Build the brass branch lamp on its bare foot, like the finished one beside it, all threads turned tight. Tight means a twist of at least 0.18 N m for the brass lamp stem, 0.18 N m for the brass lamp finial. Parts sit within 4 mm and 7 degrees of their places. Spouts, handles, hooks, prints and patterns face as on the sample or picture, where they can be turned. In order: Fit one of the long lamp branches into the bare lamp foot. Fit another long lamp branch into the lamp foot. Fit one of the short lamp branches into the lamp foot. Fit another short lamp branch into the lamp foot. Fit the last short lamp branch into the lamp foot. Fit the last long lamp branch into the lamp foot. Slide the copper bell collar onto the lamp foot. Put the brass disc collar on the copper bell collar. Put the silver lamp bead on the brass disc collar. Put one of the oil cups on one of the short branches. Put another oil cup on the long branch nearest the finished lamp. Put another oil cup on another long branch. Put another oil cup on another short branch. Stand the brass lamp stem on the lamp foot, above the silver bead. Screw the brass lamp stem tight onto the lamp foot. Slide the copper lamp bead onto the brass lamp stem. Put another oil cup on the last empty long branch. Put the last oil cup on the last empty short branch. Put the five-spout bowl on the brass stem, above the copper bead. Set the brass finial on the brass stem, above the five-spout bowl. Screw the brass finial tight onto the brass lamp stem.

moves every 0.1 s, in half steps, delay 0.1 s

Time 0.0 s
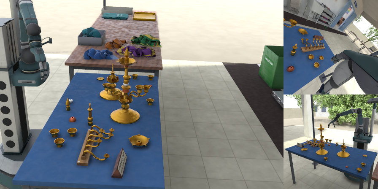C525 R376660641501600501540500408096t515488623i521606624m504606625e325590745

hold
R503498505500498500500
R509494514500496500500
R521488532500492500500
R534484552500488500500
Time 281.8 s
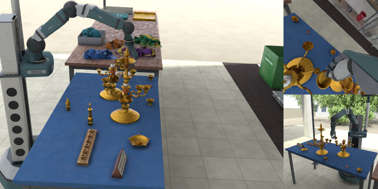C525 R485671719449586504586551492000t516540624i521552626m504552625e400590728

R500504500
hold
hold
R499504506
R501508514
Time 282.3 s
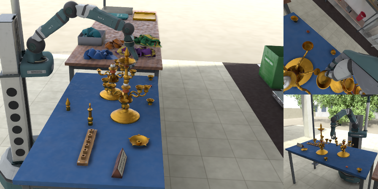C525 R485672719450586504586550492000t516540624i521552626m504552625e401591728

R503512522500500498500
R501514524
R500512516
R499512506
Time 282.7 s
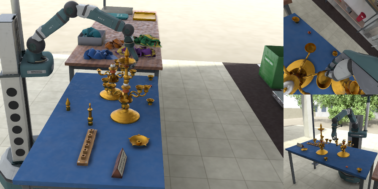C525 R485675724450587504586550492000t516540624i521552626m504552625e401591729

R500512502500500500500
R500510502
R498506500
R498504498
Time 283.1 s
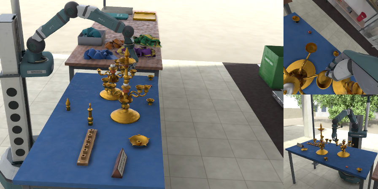C525 R485678724450587504586550492000t516540624i521552626m504552625e402591730

R499502496
R501502496
R504502499
R504502501
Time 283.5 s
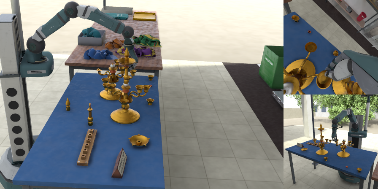C525 R485678724450587504586550492000t516540624i521552626m504552625e402592730

R500502502
R498502500
R498504500t500514495m500494496
R498506500
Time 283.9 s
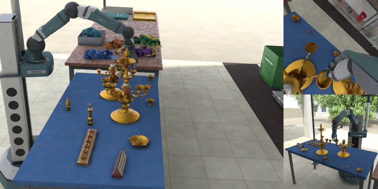C525 R485679724450587504586550492000t516540624i521553626m504552625e402592730

R498506500
hold
hold
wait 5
Rt500507498i500495498m501498499
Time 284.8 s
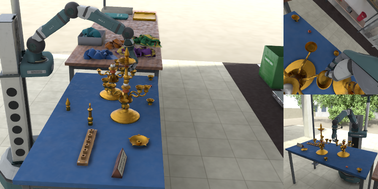C525 R485680724450587504586550492000t515540624i521552626m504552625e402592730

Rt501500500i500499500m500499500
Rt500498500i500502500m500502500
Rt500496500i500505500m499504500
Rt500490500i500512500m500512501
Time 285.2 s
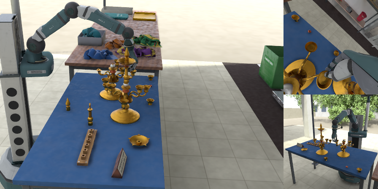C525 R485680724450587504586550492001t516538625i521554626m504554625e402592730

Rt500490500i500512500m500511500
Rt500494500i500507500m501507500
hold
hold
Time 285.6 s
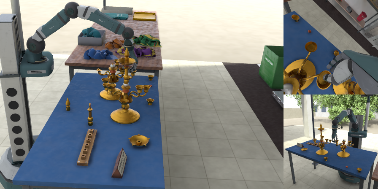C525 R485680724450587504586550492020t515529625i521565626m504564625e402592730

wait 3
R504492499
R508480498
R506464499500500498500
R500452498501506496500t500495500i500505500m500505500
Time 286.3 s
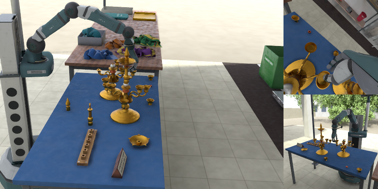C525 R486678724450587504586550492020t515529625i521564626m504564625e402592730

R474454493500522484500t500489500i500511500m500511500
R446466485504540471500
R418476465506550462500
R405488443505550460500
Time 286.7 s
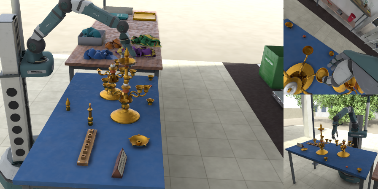C525 R481669722463592513589539478037t515521625i521573626m504573625e390581730

R405500423503544467500
R412510409500538473500
R423518400496530480500
R431524392491524486500
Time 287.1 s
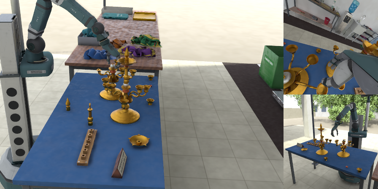C525 R462668708496597522584516448042t515518625i521575626m504575625e365569729

R440528386488518492500
R447532383487514499500
R455534381488512501500
R461536380486510503500
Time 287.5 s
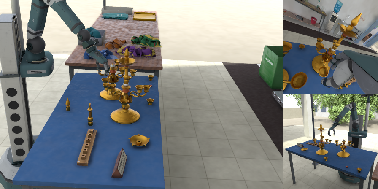C525 R450674685506599515576505435042t515518625i521575626m504575625e360568726

R465538379487508505500
R469538378487506507500
R472540381490506508500
R475542387492504508500
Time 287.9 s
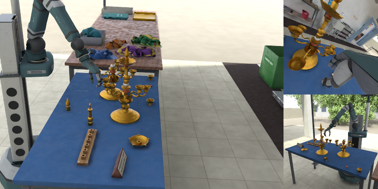C525 R442681659505600506571501430042t515518625i521575626m504575625e365571716

R480546410492502508500
R487548439
R493540469497500503500
R495530489
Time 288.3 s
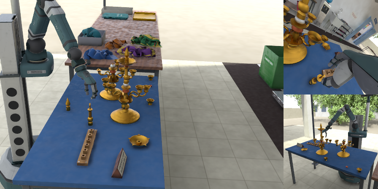C525 R438691641500600501569500428042t515518625i521575626m504575625e371577704

R497516497
R498506498
hold
hold
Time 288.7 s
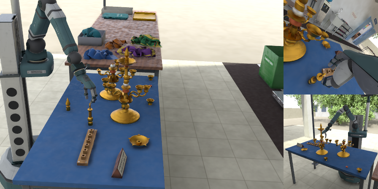C525 R438695639500600500569500428042t515518625i521575626m504575625e373579702

R500510500
R502520500
R502528500
R500534500
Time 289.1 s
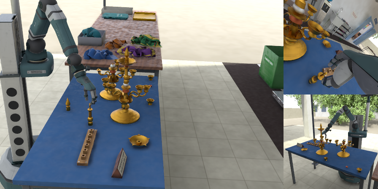C525 R438698639500600500569500428042t515518625i521575626m504575625e374580701

R500540500
R500540500
R500538500
R500536500
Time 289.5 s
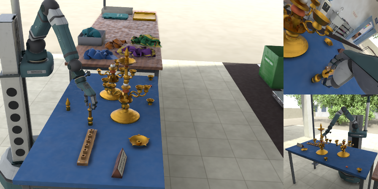C525 R438706639500600500569500428042t515518625i521575626m504575625e377584697

R500530500
R500526502
R500518500
R500512500
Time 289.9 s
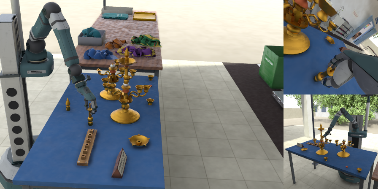C525 R438713639500600500569500428042t515518625i521575626m504575625e380588694

R500506500
hold
hold
Rt500506500i500494500m500495500
hold
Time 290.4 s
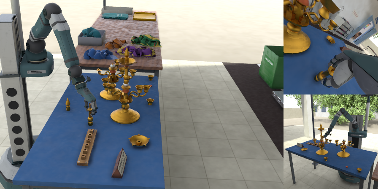C525 R438714639500600500569500428042t515518625i521575626m504575625e381589693

Rt500506500i500494500m500495500
Rt500505500i500494500m500495500
Rt500505500i500494500m500495500
Rt500505500i500494500m500495500
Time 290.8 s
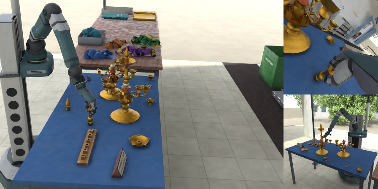C525 R438714639500600500569500428025t516526625i521566626m504567625e381589693

Rt500505500i500493500m500495500
Rt499505500i500493500m500495500
Rt499505500i500493500m500495500
Rt500505500i500493500m500495500
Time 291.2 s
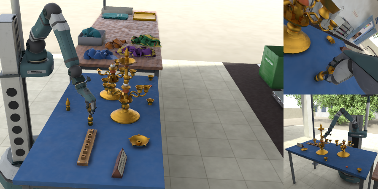C525 R438714639500600500569500428015t515531625i522560626m504562625e381589693

Rt500500499i500498499m500495500
Rt500500499m500495500
Rm500495500
Rt501508498i499493498m500500499
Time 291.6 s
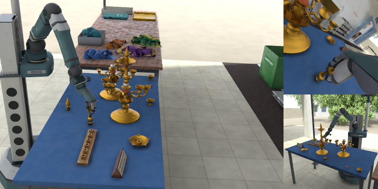C525 R438714639500600500569500428012t515530625i522558626m504557626e381589693

Rt501515496i499489497m500499498
Rt501517496i499488497m500498498
Rt501515496
R500496500m500496498
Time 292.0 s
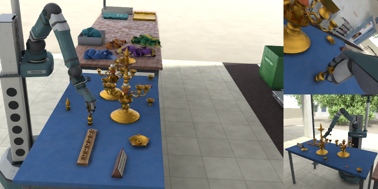C525 R438714639500600500569500428009t514533624i522556626m504557625e381589693

R500490500
R500484500t503515496i498489496
R500478500t503517495i498488495m501495498
R500472500t503519494i498487495
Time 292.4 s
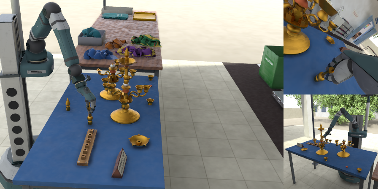C525 R438712639500600500569500428009t514533625i522556626m504557625e380588694

R498464500t504520493i499486494
R500464500m500494497
R500472500
R500484500
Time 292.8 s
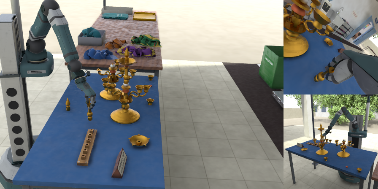C525 R438705639500600500569500428008t514533624i522555626m504557625e378584697

hold
hold
hold
R500492508498498500500
R498484519497492503500
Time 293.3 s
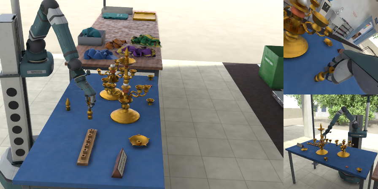C525 R438704639500600500569500428008t514534624i522555626m504557625e377583698

R496474536495486505500
R492464555493480508500
R492450574492472508500
R491440590490468508500
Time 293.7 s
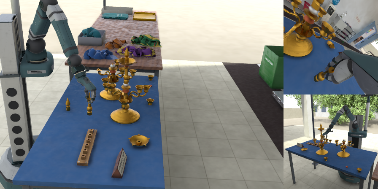C525 R437699647497600496576500435008t514534624i522555626m504557625e374579704

R492434602490464508500
R493432608489464506500
R498432611491464506500
R502434612495466505500
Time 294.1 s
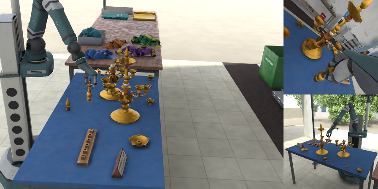C525 R435685667494599486590500457008t514534624i523555626m504557625e362569720

R506434611497470503500
R512434612500472500500
R521434612502474500500
R529438610506476499500
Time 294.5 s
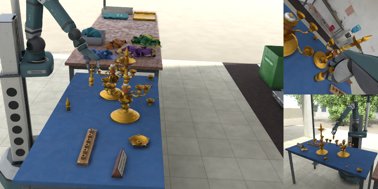C525 R435671690496598481598500480008t514534624i523555626m504557625e346565733

R537440611508480498500
R543442609510482498500
R552446607512486497500
R561450607514488497500
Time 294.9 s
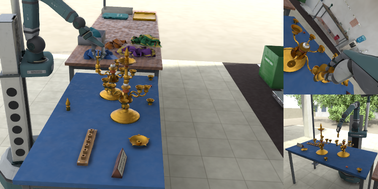C525 R442658713500599485600500496008t514534624i523555626m504557625e338564737

R566456604514490497500
R567466598514492499500
R557486580512496499500t505519493
R542506558508498498500
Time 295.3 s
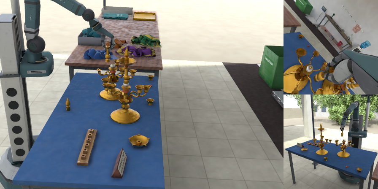C525 R456649734502600494600499504007t514534624i523555626m504557625e344564736

R524518534506498499500
R507520515
R501512504
R500502500
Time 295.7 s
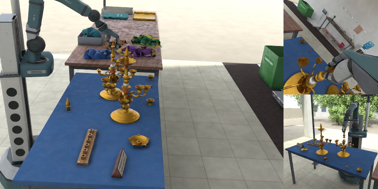C525 R462653742502600497600498505007t515534624i523555626m504557625e351565737

hold
hold
R498502500500498498500
R498508500498496498500
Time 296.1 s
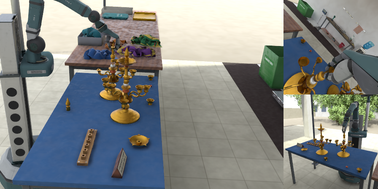C525 R462654742503600497600498505007t516534624i523555626m504557625e351565737

R500508500498496498500
R500508500498496498500
R498506500
R498504502
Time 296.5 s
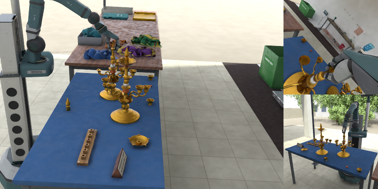C525 R461656742503600496600497508007t516534624i523555626m504557625e352565737

R498502500
hold
R499502496
R501502496
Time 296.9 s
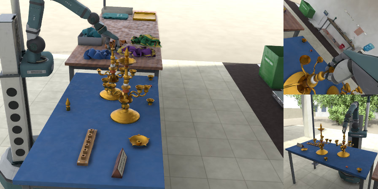C525 R461656742504600496600497508007t516534624i523555626m504557625e352565737

R504502499t503518494m501494497
R504502501
R500500502
R498500500
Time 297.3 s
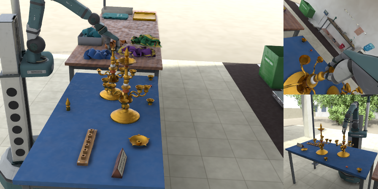C525 R462657742503600496600497508007t516534624i523555626m504557625e353565737

R498502500
R498504500
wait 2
R500504500t501509498i498493498m500497499
Rt500499500i500499500m500499500
Rt500498500i500502500m500502500
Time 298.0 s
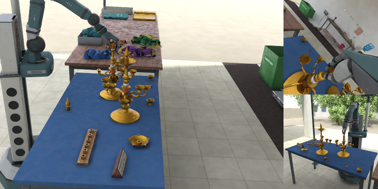C525 R462657742504600496600497508008t515533624i522556626m504557625e353565737

Rt500496500i501504500m500504500
Rt500491500i500513500m500511500
Rt500484499i501523499m501512499
Rt500490500i499515499m500513500
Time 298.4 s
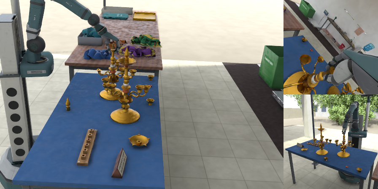C525 R462658742503600496600497508028t515524625i523568626m504567625e353565737

hold
Ri498499500m500504501
hold
hold
hold
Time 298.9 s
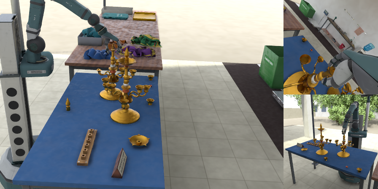C525 R462658742503600496600497508041t515519625i521574625m504574625e353565737

R500498500500498508500
R502498500498496517500
R506498501495494532500
R508496500494490546500
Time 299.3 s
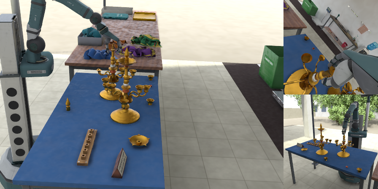C525 R461658742494600494599506510041t515519625i521574625m504574625e355566737

R508496500494488555500
R508496500495484559500
R504498501493472553500
R503498503493456541500
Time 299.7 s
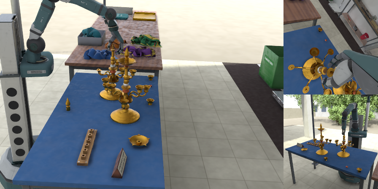C525 R462656742456589486587546519040t515519625i521574625m504574625e373571737

R499496504495434524500
R495496505496416511500
R491498506499404504500
R491500504498398502500
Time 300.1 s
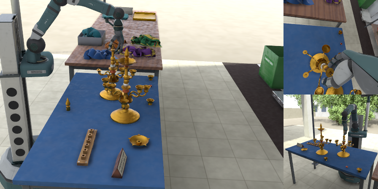C525 R461655742458580457557560557040t515519625i521574625m504574625e383576739

R492500502500396502500
R492498500500396500500
R490500500500396500500
R491500498500394500500
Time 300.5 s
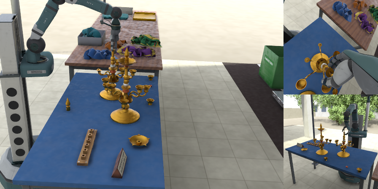C525 R461655741501580440499560580040t515519625i521574625m504574625e380574741

R493500495500394500500
R492500493500396500500
R494500493500402500500t500501500
R496500493500408502500
